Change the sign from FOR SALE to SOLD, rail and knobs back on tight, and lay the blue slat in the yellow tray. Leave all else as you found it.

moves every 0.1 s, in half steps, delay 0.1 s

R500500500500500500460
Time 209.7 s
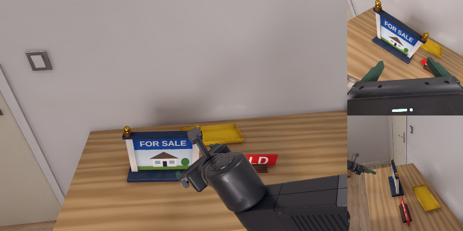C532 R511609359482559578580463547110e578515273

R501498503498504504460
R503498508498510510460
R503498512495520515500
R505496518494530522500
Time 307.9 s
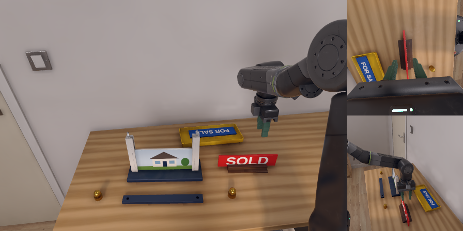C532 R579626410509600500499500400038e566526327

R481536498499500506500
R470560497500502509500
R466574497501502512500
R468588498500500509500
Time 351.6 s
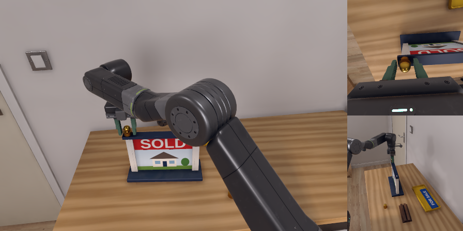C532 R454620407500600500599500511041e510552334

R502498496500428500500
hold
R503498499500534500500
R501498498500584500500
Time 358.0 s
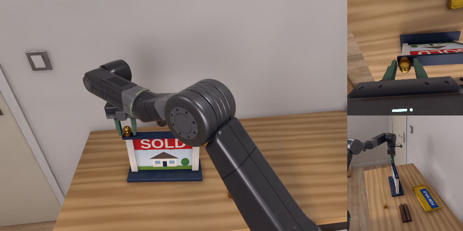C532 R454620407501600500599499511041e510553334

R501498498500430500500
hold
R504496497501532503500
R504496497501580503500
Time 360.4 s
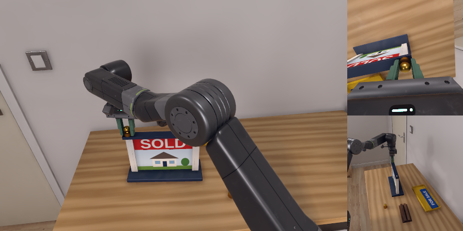C532 R454620407500600500403500525028e510552334

R502498496500568500500
R502498496500552500500
R502498496500536500500
R502498496500524500500
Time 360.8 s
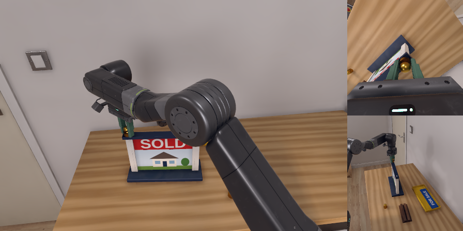C532 R454620407500600500426500567028e510552334

R502498496500512500500
hold
hold
R502498496500520500500
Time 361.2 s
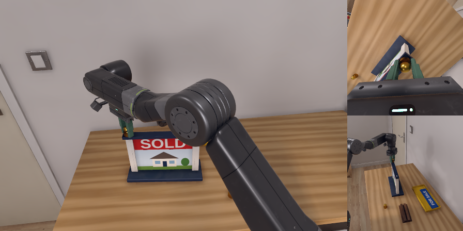C532 R454620407500600500430500571028e510553334

R502498496502536501500
R502498496500526500500
R502496496500510500500
hold
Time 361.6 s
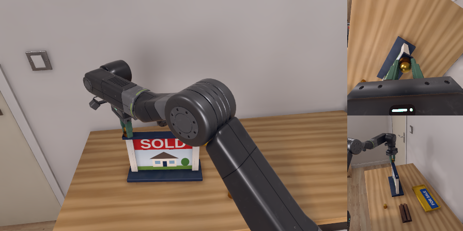C532 R454620407500600500443500582028e510552334

hold
R502496496500520500500
R502496496500536500500
R502496496500528500500
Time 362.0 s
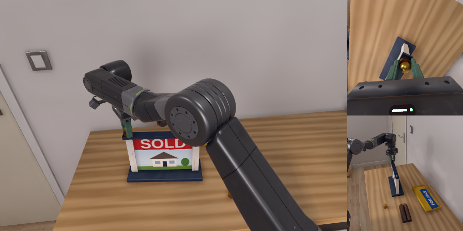C532 R454620407500600500451500587028e510552334

hold
hold
R504496497499504502526
hold
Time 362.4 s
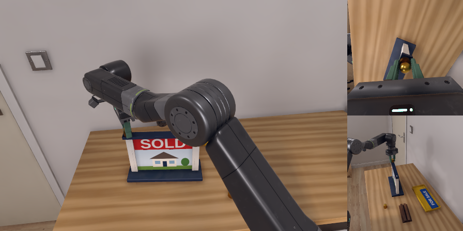C532 R454620407500600500457500590028e510552334

R504496497500502500500
hold
R501496498
R503480499
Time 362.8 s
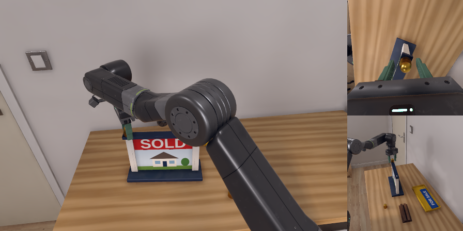C532 R454620407500600500458500591054e510552334

R503458499
R504436497500494500500
R506428496500488500500
R519434491500478500500
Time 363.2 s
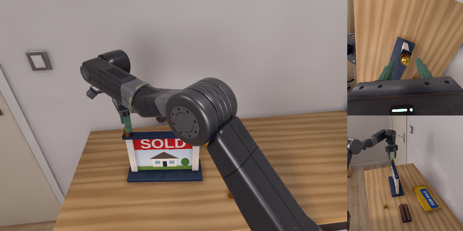C532 R454610407500600500456500590054e511552334

R540452486500470500500
R564484477500466500500
R583514470500466500500
R593532466500468500500
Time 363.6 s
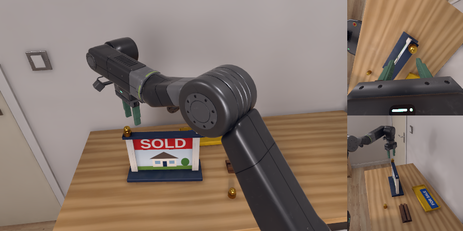C532 R464604404500600500437500578054e517544330

R596538466500468500500
R598542466500466500500
R598542466500466500500
R598542466500468500500
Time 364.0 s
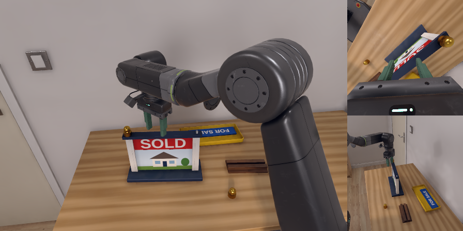C532 R484613397500600500420500560054e531532322

R597542464500468500500
R597542464501466498500
R598540466501466498500
R598540466500466500500
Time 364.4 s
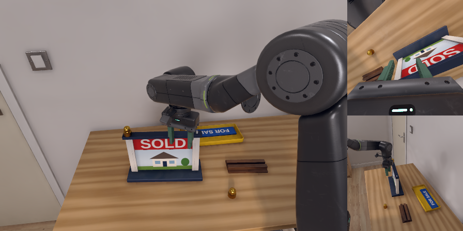C532 R505622390500600501408500538054e542525315

R598542466500468500500
R598542466501468498500
R598542466501466498500
R596542466498466499500
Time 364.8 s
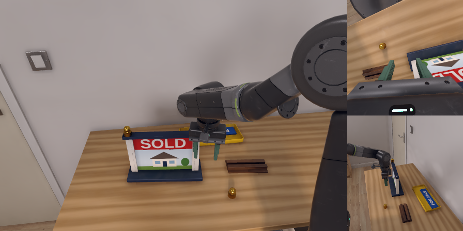C532 R528633382500600501401499512054e552521310

R594542465498466499500
R584548471501468498500
R568554477501470498500
R543552485500476500500
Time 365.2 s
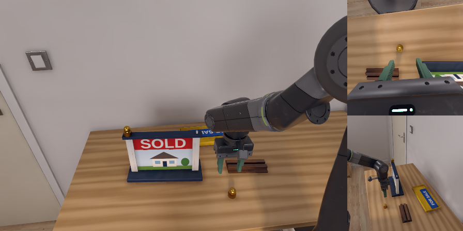C532 R546643376500600500401500488054e557520310

R517542492500482500500
R504524497
hold
hold
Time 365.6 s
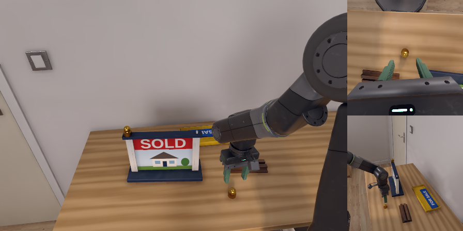C532 R548649375500600500402500480054e556522314

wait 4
R498500499
hold
hold
hold
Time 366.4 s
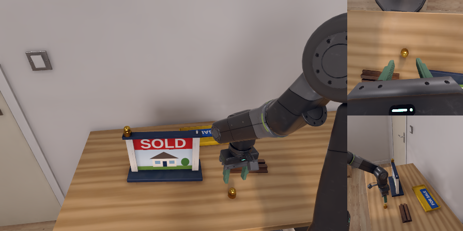C532 R547649375500600500402500480054e556522314

R503514499
R502534501
R502556501
R503568499
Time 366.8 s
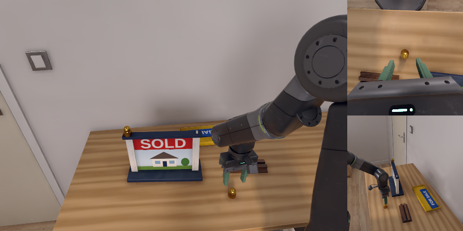C532 R548654376500600500402500480054e555523316

R503564499
R503552499
R501542498
R501532498
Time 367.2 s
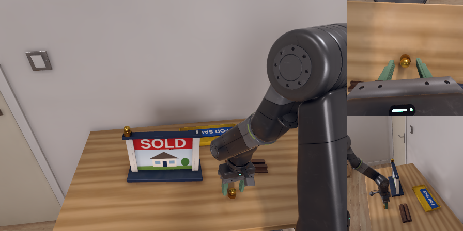C532 R548667376500600500402500480054e551528327

R501516498
R501504498
hold
R501498498500500500460
R501498498500500500460
R501498498500500500460
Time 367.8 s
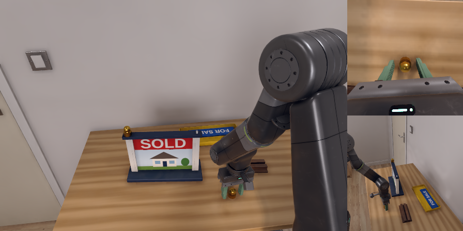C532 R548670376500600500402500480054e549531331

hold
R500500500500500500460
R500500500500500500471
hold
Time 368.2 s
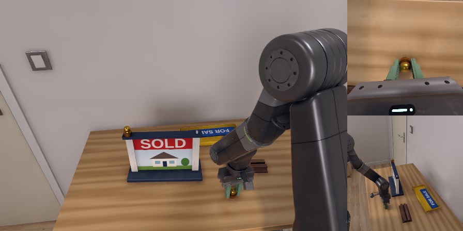C532 R548670376500600500402500480028e549531331

R501500498
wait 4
R501482498500496500500
R501460498500492500500
R500434500500482500500
R497418501500472500500
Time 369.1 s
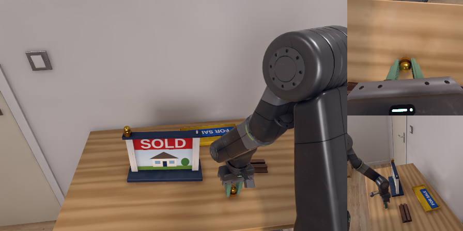C532 R548667376500600500403500477028e550529328

R492410507500466500500
R488412512500464500500
R483416518500464500500
R476418524500464500500
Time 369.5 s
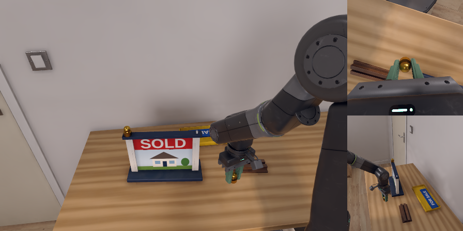C532 R546649377500600500411500455028e555522315

R468422529500464500500
R463428536500464500500
R458434542500464500500
R453436549500464500500
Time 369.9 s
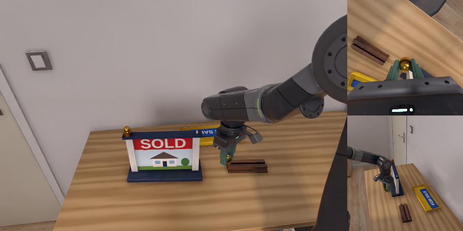C532 R540632384500600500426500433028e556520310

R449440551500464500500
R446442554500464500500
R445444556500466500500
R446446554502466501500
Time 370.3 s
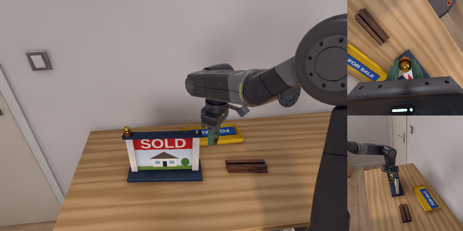C532 R529619395501600500447500415028e552522314

R455456545502470501500
R467470533500476500500
R482494520499482502500
R491510509501486503500
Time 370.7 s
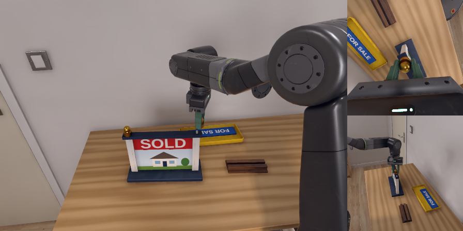C532 R518610406501600500468500405028e547527322

R499510502502492501500
R501502498
hold
hold
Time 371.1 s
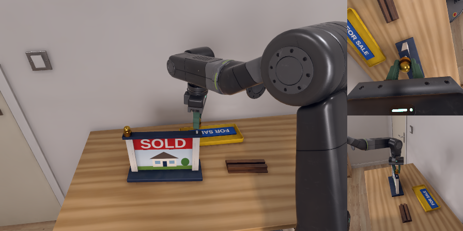C532 R517612406500600500473500404028e546527322

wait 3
R504498497
hold
hold
R502496496
hold
R502504496
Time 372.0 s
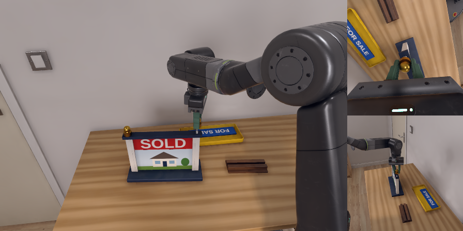C532 R518612406500600500473500404028e546527322

R502516496
R502524496
R501522498
R501518498
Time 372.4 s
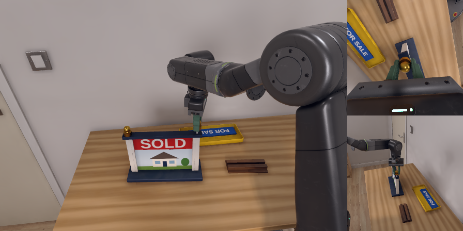C532 R518615406500600500473500404028e546527323

R502516496
R502510496500524500500
R502504496498566499500
R502502496500598500500
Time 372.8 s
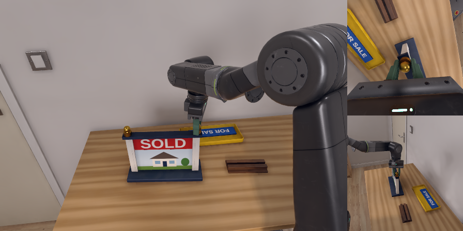C532 R518619406500600500467500406028e545528323

R502502496500610500500
R502502496500612500500
R502502496500612500500
R502500496500612500500
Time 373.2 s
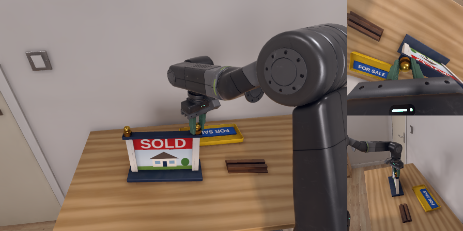C532 R518619406500600500407500463028e545528324

R502500496500612500500
R502500496500612500500
R502500496500610500500
R502500496500610500500
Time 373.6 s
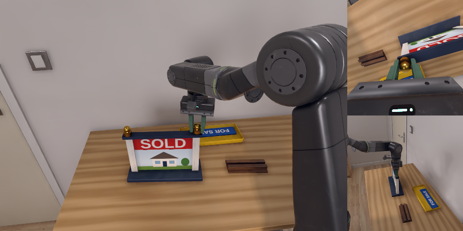C532 R518619406500600500406500534028e545528324

R502500496500610500500
R502500496500610500500
R502500496500610500500
R502500496500610500500
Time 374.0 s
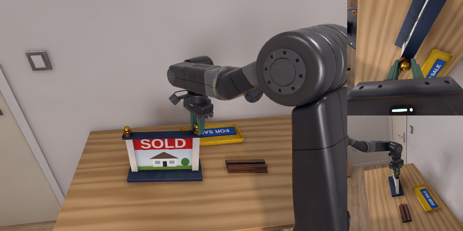C532 R518619406500600500460500591028e545528324

R502500496500610500500
R502500496500612500500
R502498496500612500500
R502498496500586500500
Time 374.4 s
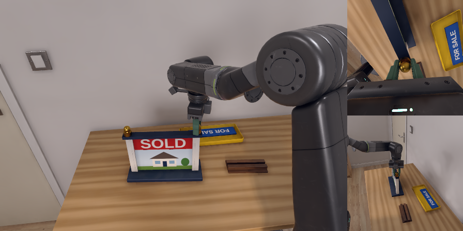C532 R518619406500600500548500588028e545528324

R502498496500542500500
hold
hold
R502500496500506500513
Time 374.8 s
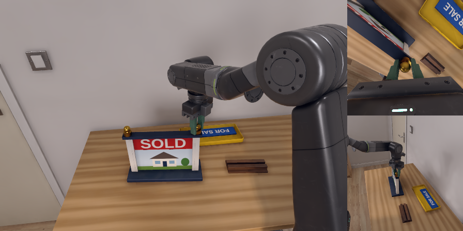C532 R518619406500600500571500570028e545528324

R502500496500502500500
R502500496500462500500
R502498496500416500500
R503498499500392500500
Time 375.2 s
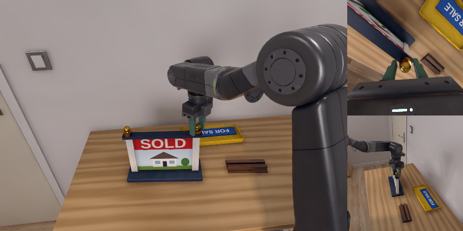C532 R518619406500600500558500581041e545528324

R503498499500388500500
R501498498500388500500
R502498496500388500500
R502498496500390500500
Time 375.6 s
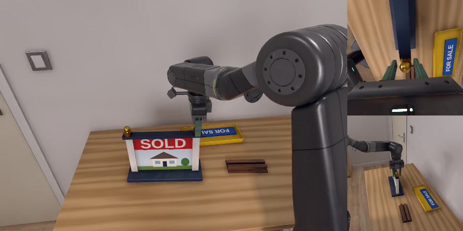C532 R518619406501600500480501598041e545528324

R501498498499390502500
R501498498499388502500
R503498499500388500500
R504498497500388500500
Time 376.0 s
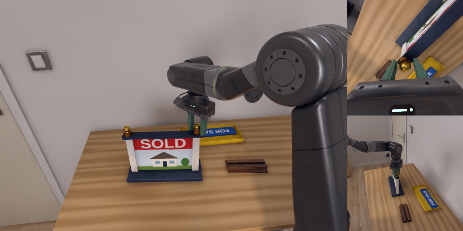C532 R517619406500600499421500561041e545528324

R502498496500388500500
R501498498500390500500
R501498498500390500500
R501498498499388502500
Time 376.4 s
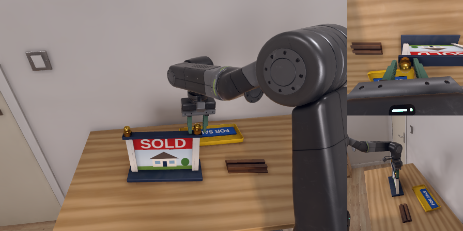C532 R518619406501600500401500483041e545528324

R502498496499388502500
R504498497500388500500
R503498499502388501500
R501498498500388500500
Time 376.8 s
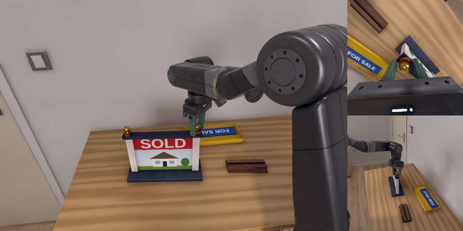C532 R518619406500600499445500416041e545528324

R502498496500390500500
R501500498500390500500
R501498498500388500500
R501498498500388500500
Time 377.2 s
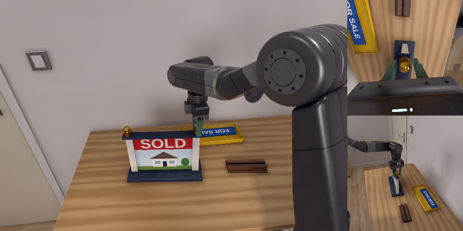C532 R518619406500600500524500403041e545528324

R502498496502388501500
R504498497501388503500
R504498497500388500500
R503498499500390500500
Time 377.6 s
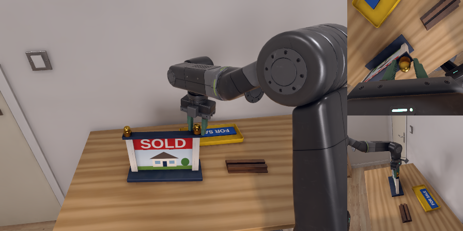C532 R518619406500600500588500452041e545528324

R501498498500396500460
R501498498500428500500
R501498498500472500500
R501498498500534500500
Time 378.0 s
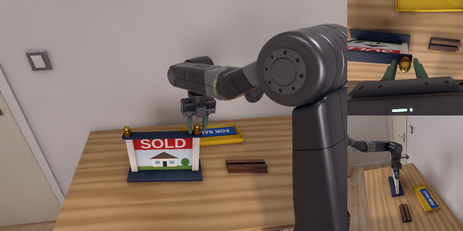C532 R518619406500600500598500522031e545528324

R501498498500584500500
R501498498500608500500
R502498496500612500500
R502498496500612500500
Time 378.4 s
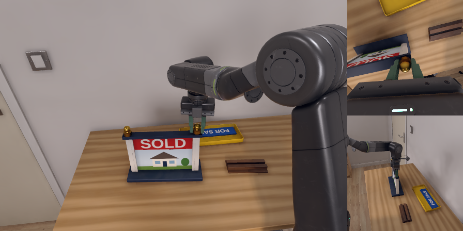C532 R518619406500600500593500463028e545528324

R504498497500612500500
R504498497500612500500
R504498497500612500500
R504498497500612500500
